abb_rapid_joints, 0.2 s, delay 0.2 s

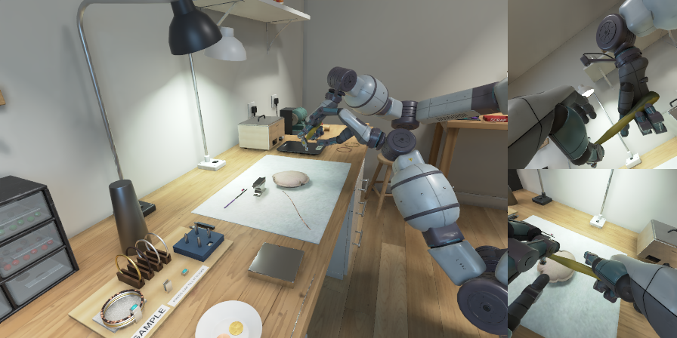R joints 101 33 -51 103 63 -96 60, 766 -52 113, -30 23 -92, 95 4 -30, 0, tips 83 118 98, 32 59 91, 7 57 83. L joints 53 12 -30 130 -42 -50 42, 757 53 190, 93 3 -38, -38 -1 -93, 56, tips 21 -20 153, 34 -96 155, 9 -96 154. Torso joints 270. Base. Camera 520 950 426, 45 -81 -38, -88 -47 -6
T_ROB_R: MoveAbsJ [100.9,33.2,-51.1,103.3,62.6,-96.1,59.6], vmax, fine, tool0;
T_ROB_R: g_MoveTo 0.0;
T_ROB_R: Set_thumb [83.1,118.5,97.9];
T_ROB_R: Set_index [32.3,59.3,90.7];
T_ROB_R: Set_middle [7.3,57.2,82.6];
T_ROB_L: MoveAbsJ [53.2,12.3,-29.7,129.7,-41.8,-50.4,42.4], vmax, fine, tool0;
T_ROB_L: g_MoveTo 56.1;
T_ROB_L: Set_thumb [21.5,-19.6,153.4];
T_ROB_L: Set_index [33.6,-96.1,154.6];
T_ROB_L: Set_middle [8.9,-96.1,154.4];
Set_torso [270.4];
Set_base [0.0,0.0,0.0];

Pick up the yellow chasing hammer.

T_ROB_R: MoveAbsJ [100.7,33.2,-51.0,103.4,62.6,-95.9,59.6], vmax, fine, tool0;
T_ROB_R: Set_thumb [82.9,118.0,98.9];
T_ROB_R: Set_index [32.7,59.1,85.9];
T_ROB_R: Set_middle [7.3,58.5,77.7];
T_ROB_L: MoveAbsJ [57.0,20.9,-24.0,138.2,-17.7,-67.1,33.7], vmax, fine, tool0;
T_ROB_L: Set_thumb [21.7,-19.1,153.7];
T_ROB_L: Set_index [33.6,-96.2,154.6];
T_ROB_L: Set_middle [8.8,-96.0,154.4];
